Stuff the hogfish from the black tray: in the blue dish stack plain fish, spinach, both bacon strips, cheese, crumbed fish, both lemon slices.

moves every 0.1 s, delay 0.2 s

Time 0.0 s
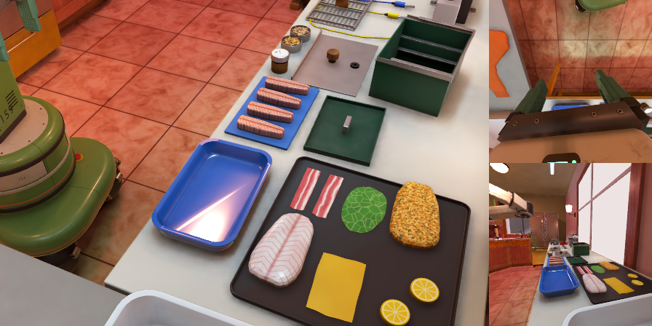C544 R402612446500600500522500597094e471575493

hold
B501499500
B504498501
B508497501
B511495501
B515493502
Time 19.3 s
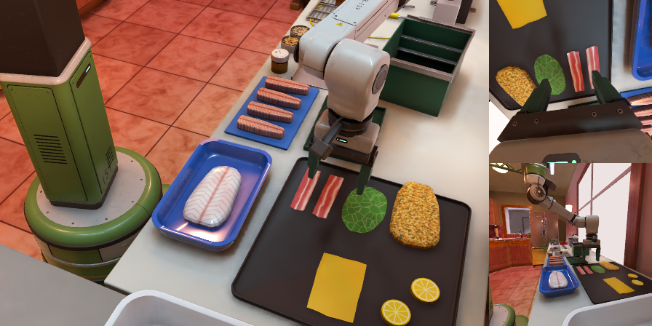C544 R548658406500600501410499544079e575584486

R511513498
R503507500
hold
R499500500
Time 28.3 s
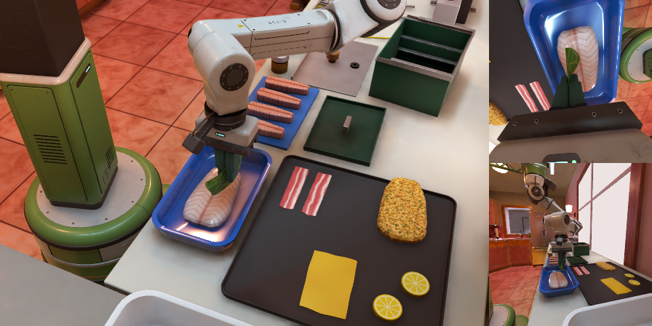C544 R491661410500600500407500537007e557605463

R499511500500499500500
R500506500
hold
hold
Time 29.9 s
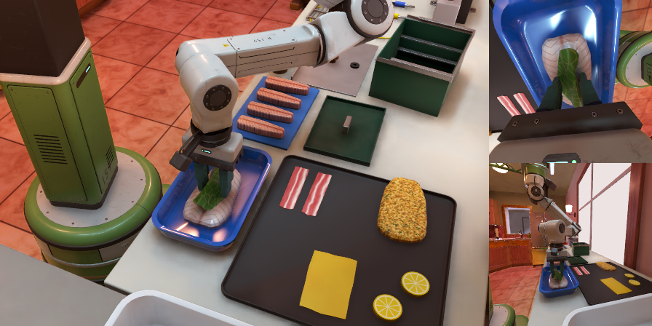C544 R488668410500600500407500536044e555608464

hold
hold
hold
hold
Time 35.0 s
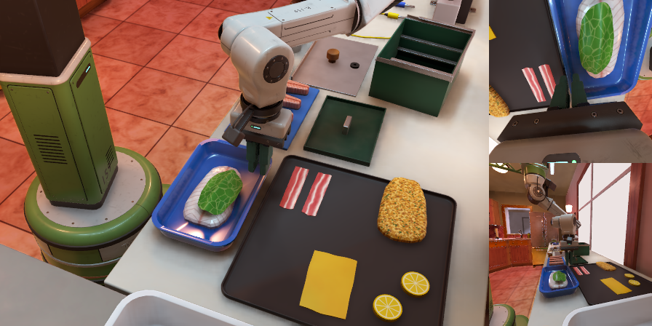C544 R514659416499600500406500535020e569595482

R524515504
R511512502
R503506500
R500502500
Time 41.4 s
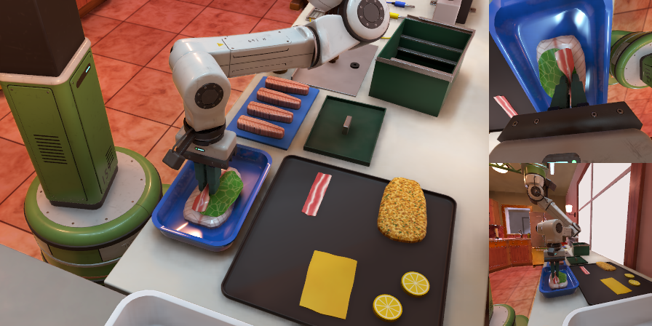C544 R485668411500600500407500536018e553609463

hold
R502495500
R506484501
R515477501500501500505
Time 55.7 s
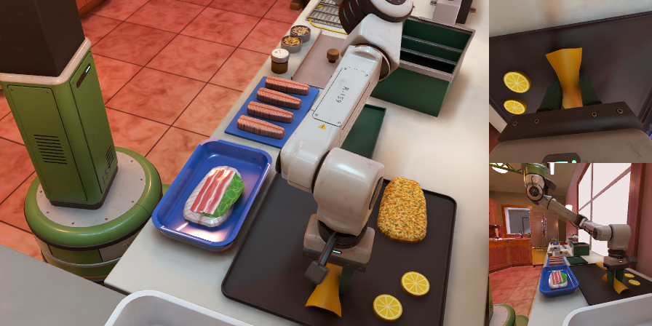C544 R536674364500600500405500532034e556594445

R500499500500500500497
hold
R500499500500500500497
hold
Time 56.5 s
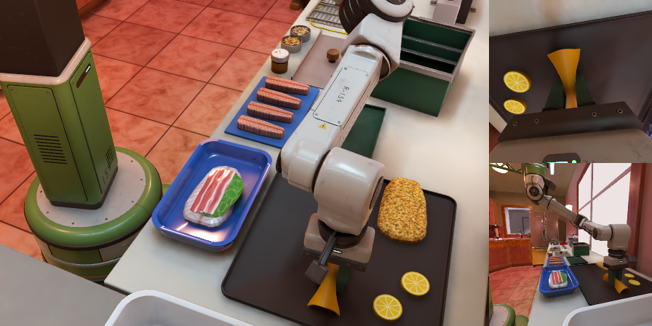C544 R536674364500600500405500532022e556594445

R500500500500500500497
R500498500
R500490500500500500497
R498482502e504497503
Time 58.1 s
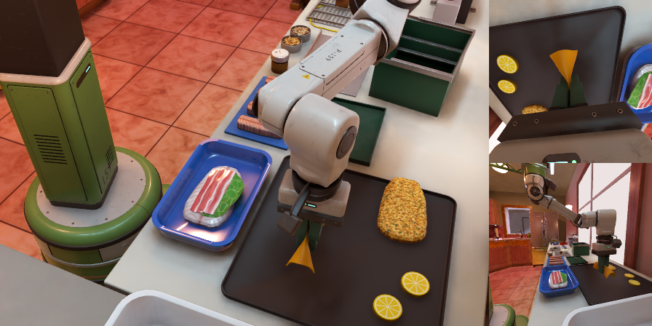C544 R527659373500600500405500532008e561592451

R500500501
R493500507
R483500516500500500508
R473499526500501500500
R465499533
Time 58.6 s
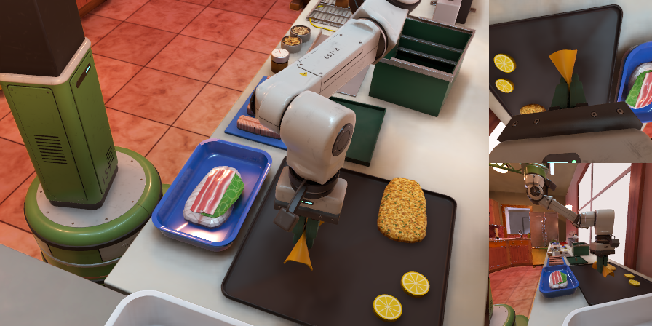C544 R523659376500600500405500532008e561593453

R461499537500501500500
R460500538500502500500
R460500538e493516511
R460499538501501500500e491517509
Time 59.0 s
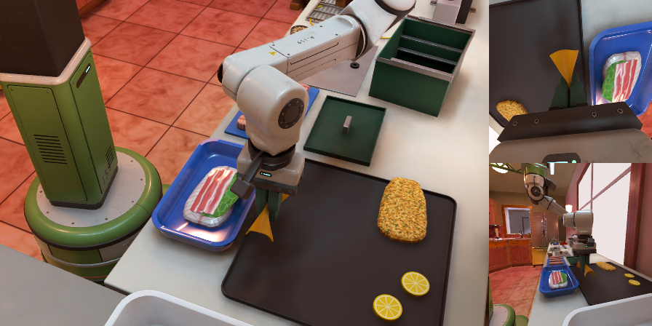C544 R505659394500600499406500534008e560599459

R462502536501501500500
R465507533
R476513523500501500500
R488517512
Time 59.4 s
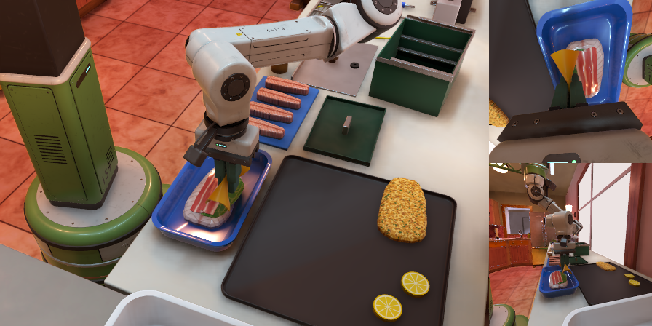C544 R491660407500600500406500535008e556605462

R496515504
R499508501
R500503499
hold
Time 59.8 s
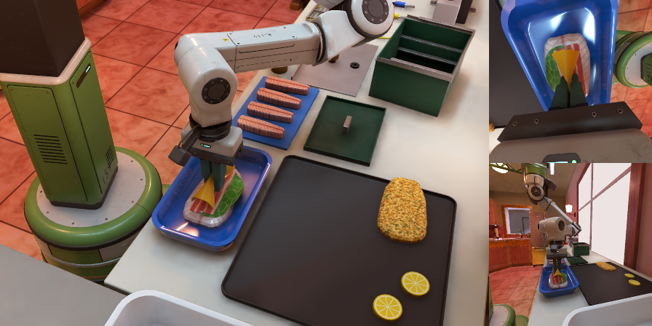C544 R488666410500600500406500535008e555608463

R500500500500501500500
hold
hold
R500499500500500500540
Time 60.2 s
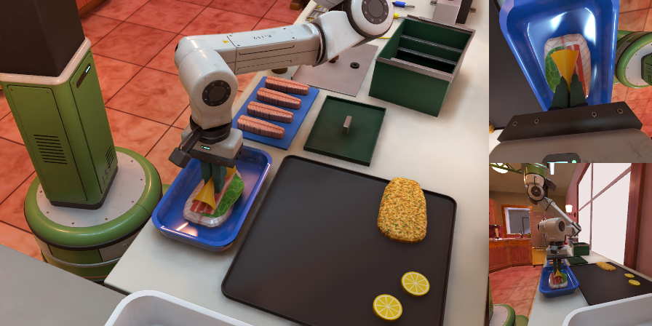C544 R488666410500600500407500536008e555608463

R500499500500500500540
R500500500500500500540
R500500500500500500540
R500500500500500500536
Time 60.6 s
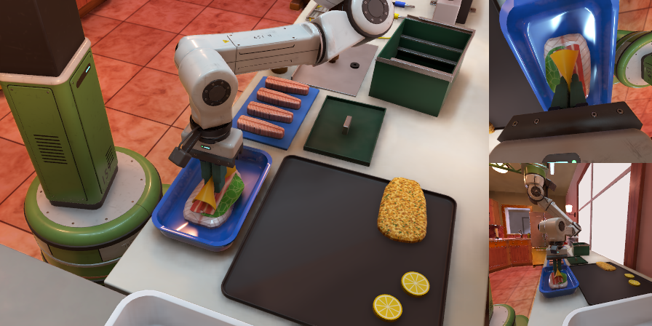C544 R488666410500600500407500536014e555608463

hold
hold
hold
R500499500500500500528
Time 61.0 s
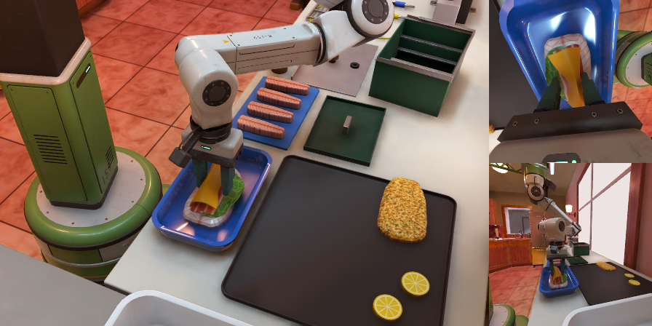C544 R488666410500600500407500536050e555608463

hold
R500500500
hold
hold
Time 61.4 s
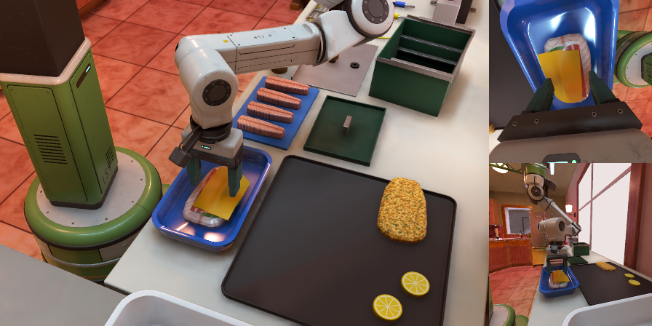C544 R488666410500600500407500536077e555608463

R499502500
R499504500
R500504500
R500504500
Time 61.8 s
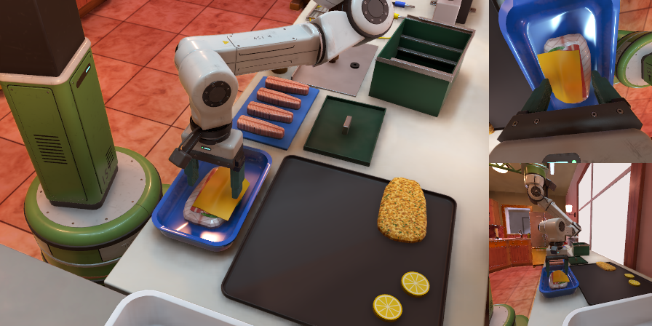C544 R488667410500600500407500536078e555608463

R500503500
hold
hold
R504487500
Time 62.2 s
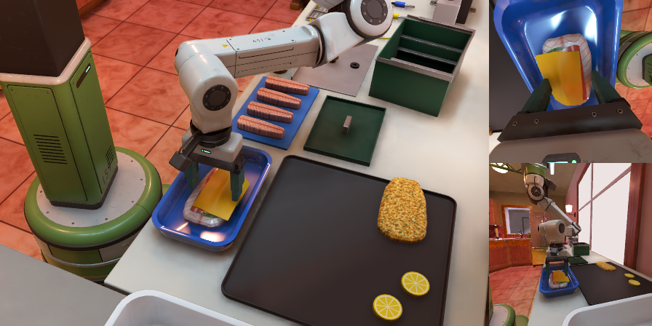C544 R488668410500600500407500536078e555608464

R512476499500499500516
R529478498e516487513
R544487498500499500500
R552493498
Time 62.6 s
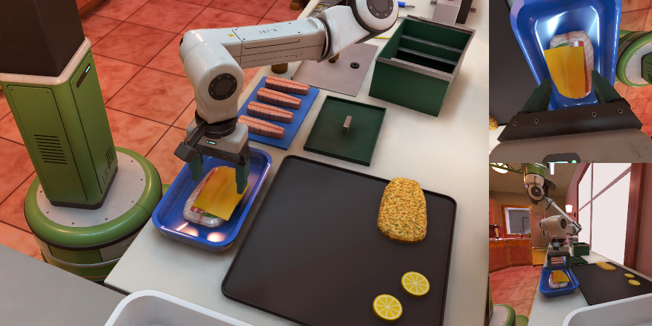C544 R494661410500600500406500535078e559604466

R554497497501499500500
R553499497
R553499497500499500500
R554498497499498500500e512484523
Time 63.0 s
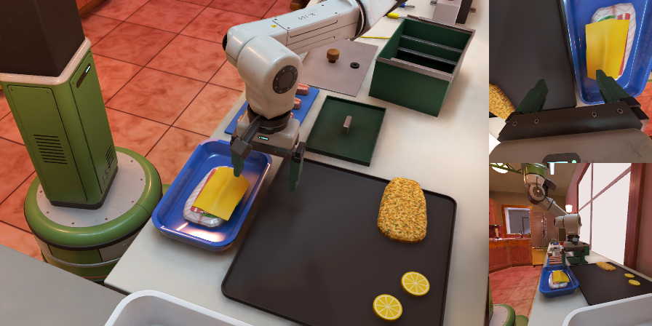C544 R517659409500600501406500534094e568595477

R554498497e510485521
R553498497500499500500e508486516
R553498497
R554498497500499499500
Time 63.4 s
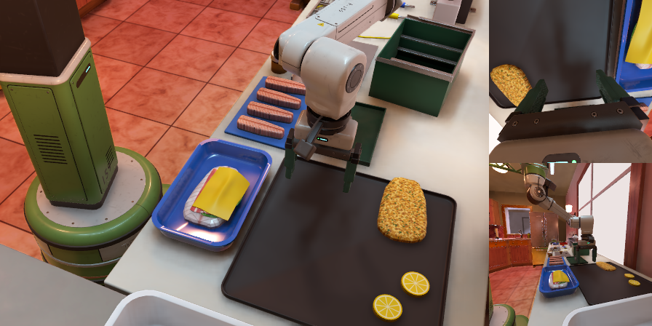C544 R541659407500600500405500532094e573588486

R554499497500498499500
R553499497
R550502497500499500500
R539509498
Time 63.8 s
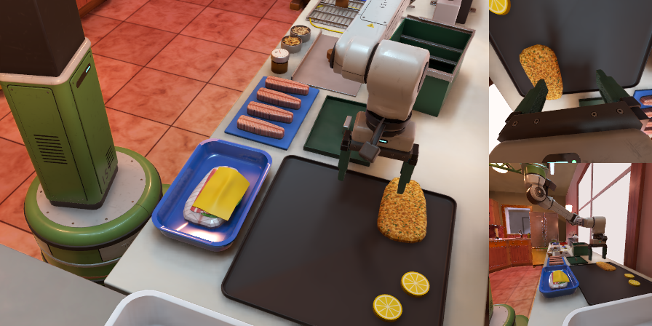C544 R564658406500600500405500531094e576582489

R525516499
R512513500
R503506499
R499502500
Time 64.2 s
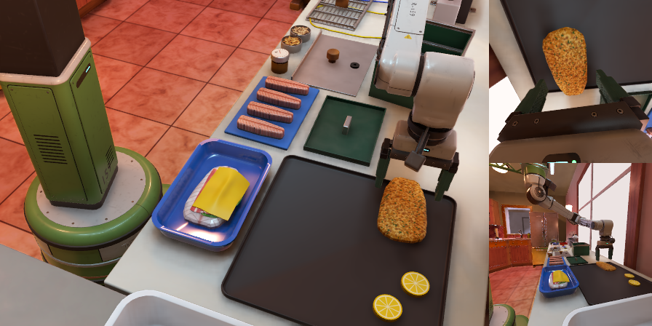C544 R577664405500600500405500530094e576582488

hold
R500500500500499500500
hold
R499501500
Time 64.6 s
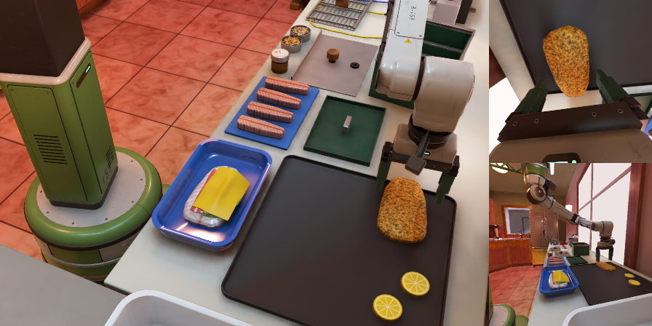C544 R576664405500600500404500530094e575582488

R499508501
R499515502
R499517502500501500500
R500516501
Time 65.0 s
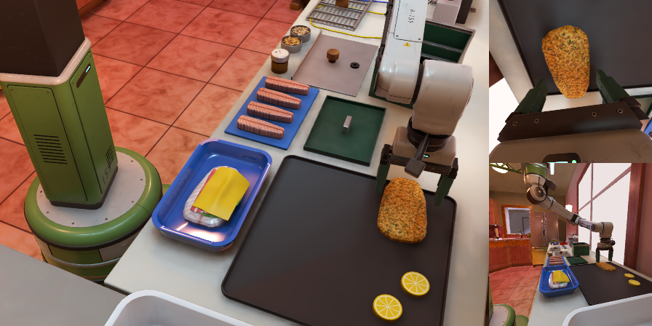C544 R576667406500600500404500529094e575584488

R500513500
R500509500
R499504500
hold
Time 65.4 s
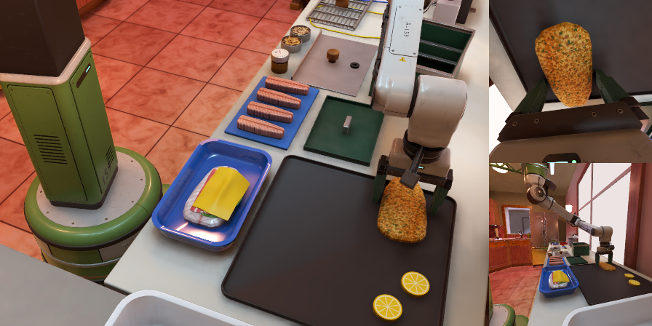C544 R576673406500600500405500530094e573587487

R500500500
R500500500500500500497
hold
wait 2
R500500500500500500497
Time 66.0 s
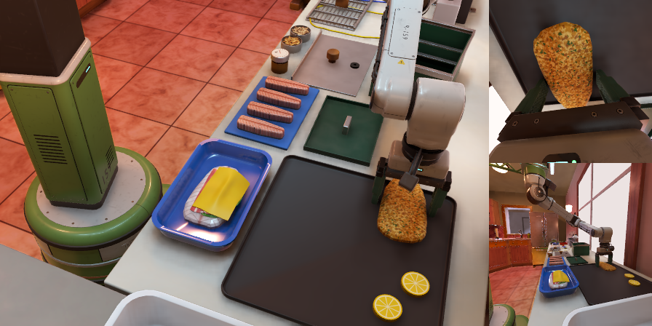C544 R576674406500600500405500530093e573587487

hold
R500499500500500500497
hold
R500499501500500500497
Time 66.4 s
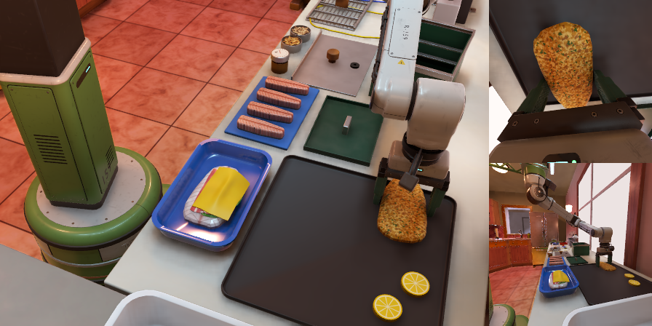C544 R576674406500600500405500530084e573587487

hold
R500500500500500500497
hold
R500500500500500500497
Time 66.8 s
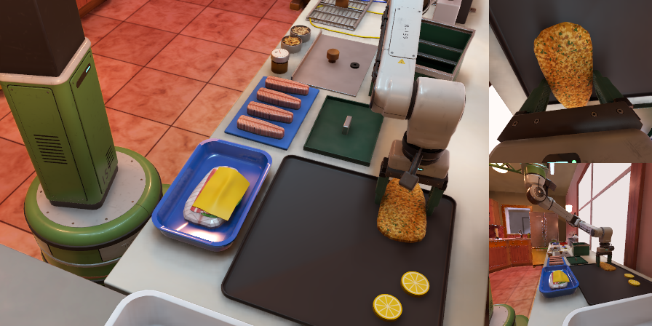C544 R576674406500600500405500530079e573587487

hold
R500499500
R500497500
R500495500
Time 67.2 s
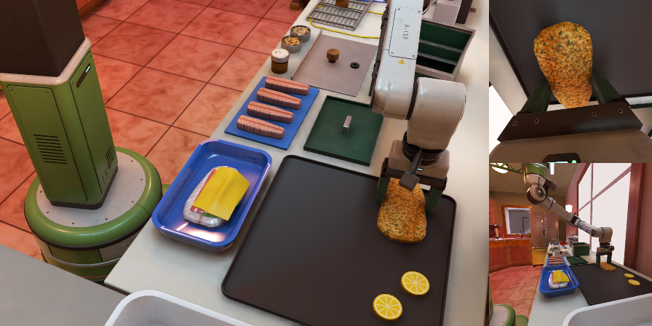C544 R576674406500600500405500530078e573587487

R500492500
R500490500e501498503
R500489500
R499489500
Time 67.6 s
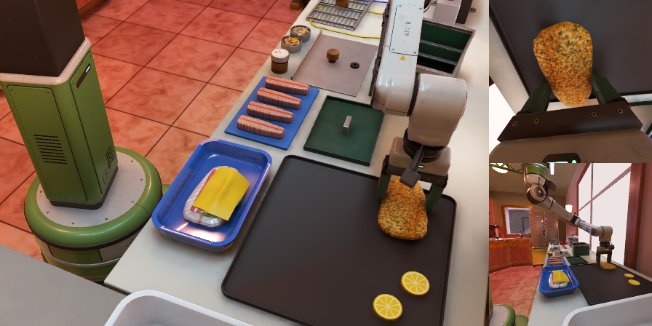C544 R576671406500600500405500530078e574586488

R500491500
R500494499
hold
R500498500
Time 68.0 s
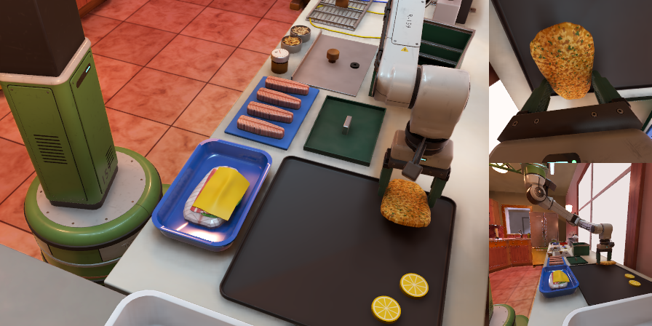C544 R576668406500600500405500530078e575585488

hold
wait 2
R500496503
R501492506
R502491508
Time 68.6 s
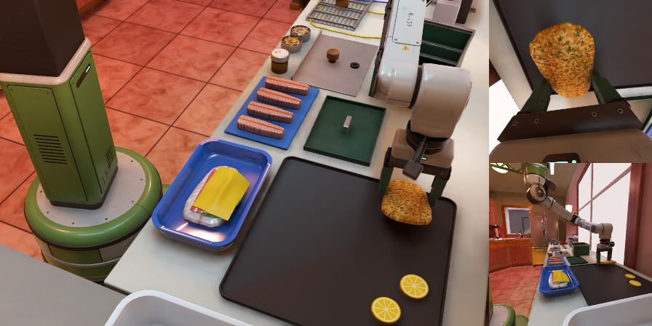C544 R576667406500600500405500530078e575584489

R503491508
R502491507
R502491506
R501492505
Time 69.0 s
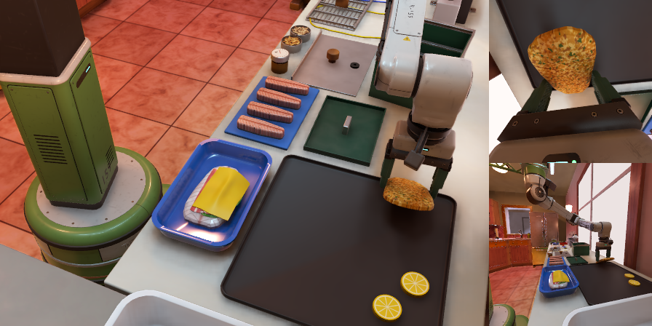C544 R577664409500600500405500530078e576582492

R501493503
R501494502
R500496501
hold
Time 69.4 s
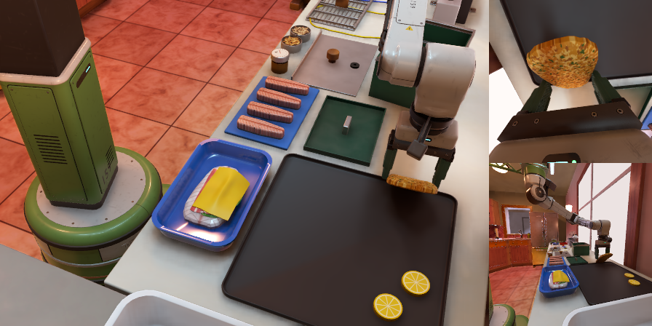C544 R578661411500600500405500530078e576581494

hold
R500496501
R501493502
R501491502
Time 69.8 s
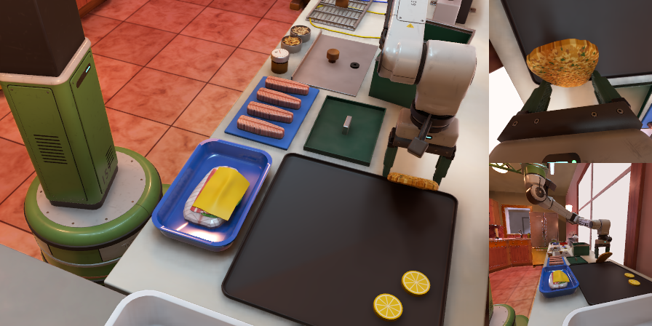C544 R578660411500600500405500530078e576580495

R501490503
R500492502
R500494501
hold
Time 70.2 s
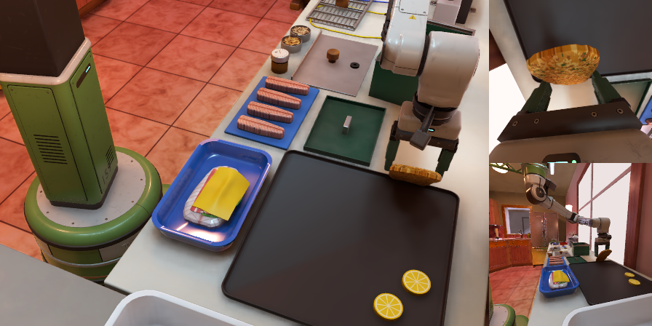C544 R578657412500600500405500530078e577578496

hold
hold
R500501501495500501500
R500503502490500503500
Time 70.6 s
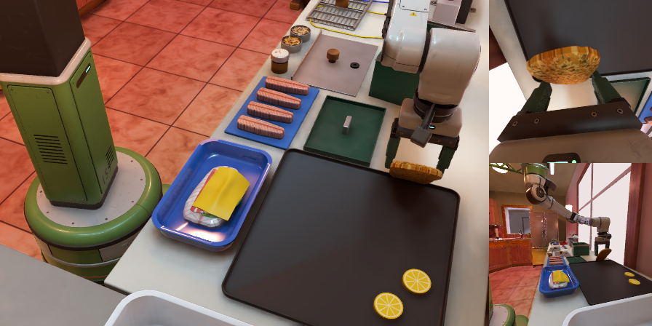C544 R578656412500600500405500530078e577578496

R501504504486500504500
R501503505484500505500
R501502506482500506500
R501501506482500506500
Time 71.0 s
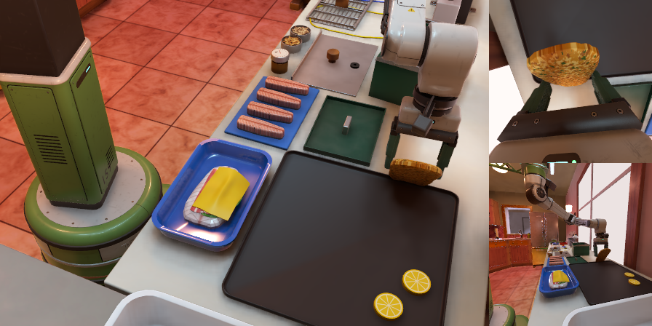C544 R579658414494598482405500530078e573583509

R501500505482500505500
R502500505482500505500
R502499506482500506500
R502499506483500506500
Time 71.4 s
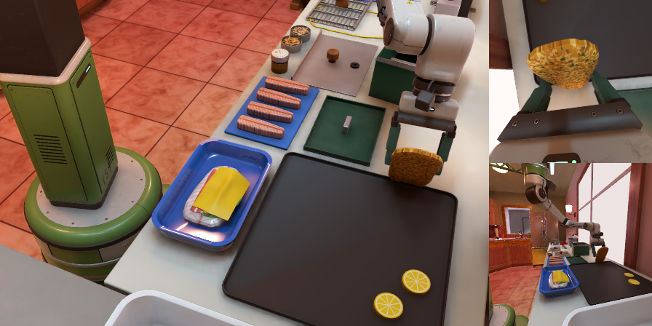C544 R579659416486589456405500530078e565590523

R501499505483500505500
R501499504485500504500
R501499503491499503500
hold
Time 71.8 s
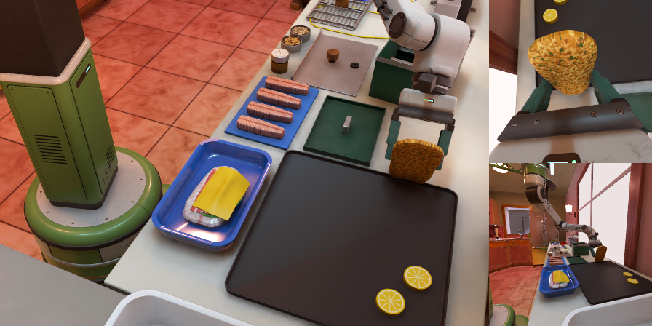C544 R580659419480573435405500530078e557596532

R500499500499500500500
R500499500
hold
R499499500501500500497
R499500497506500498496
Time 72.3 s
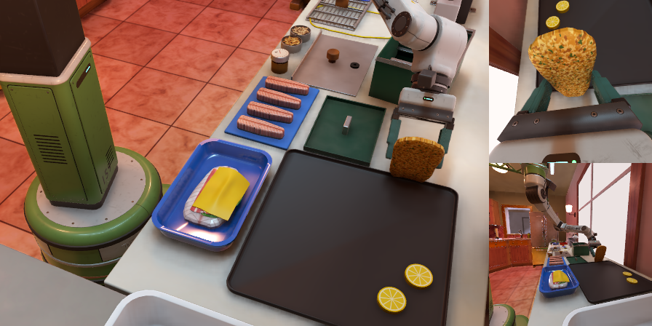C544 R580659419479572434405500530078e556596533

R498502494512500496508
R497504492516500495497e518491478
R496505490517500495500e519492472
R496508488517500494500
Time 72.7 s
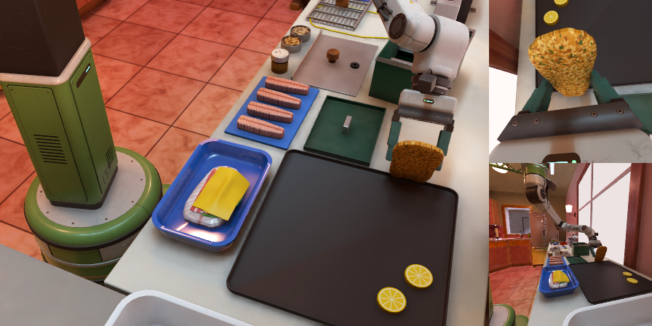C544 R580660417482580443405500530075e561593527

R496511487517500494500
R496512487518500495500
R496513488518500495500
R497514489517500494500
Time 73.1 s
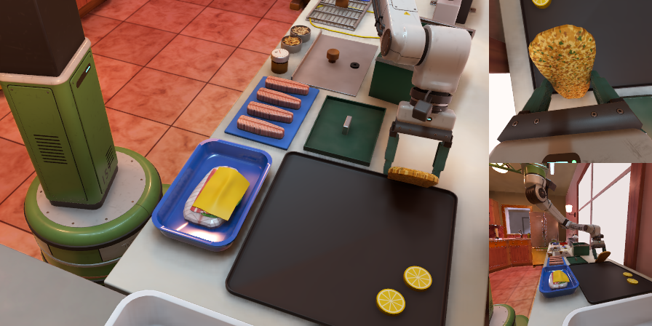C544 R578664412489594466405500530075e569590511

R497515490517500494500
R497514492514500495500
R498512494511500496500
R499508497507500498500
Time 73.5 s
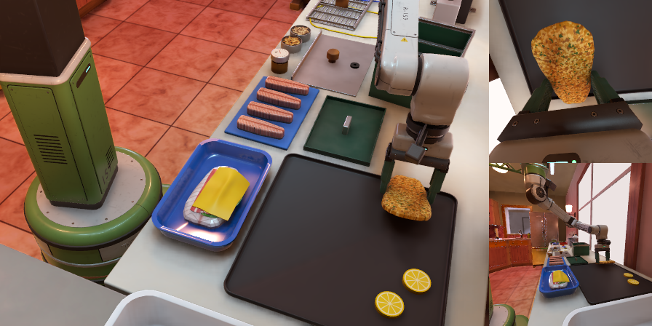C544 R577670407498600492405500530075e573588492

R499505498502500499500
R499503500498500495500
R499501501496500490500
R498498500495500486500
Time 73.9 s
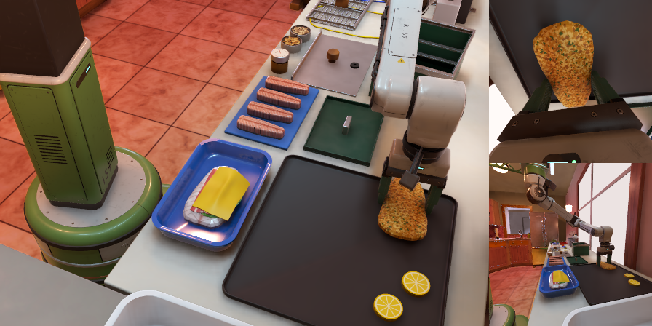C544 R576673406502600500405502530075e573588488

R498494500494500483500
R497494501494501482500
R497494502494501482500
R497494501494500483500
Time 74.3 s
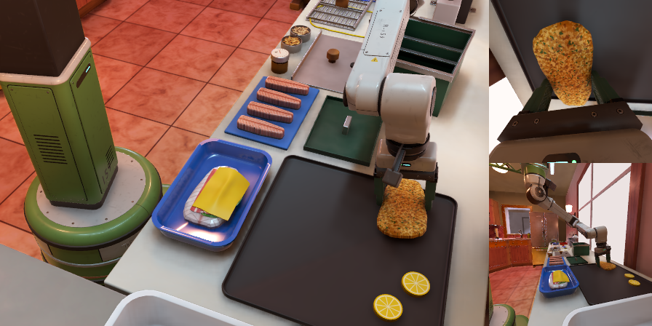C544 R576671406524597493408525529075e572590491

R497495501495500485500
R497496501496501488500
R497497501497501491500
hold
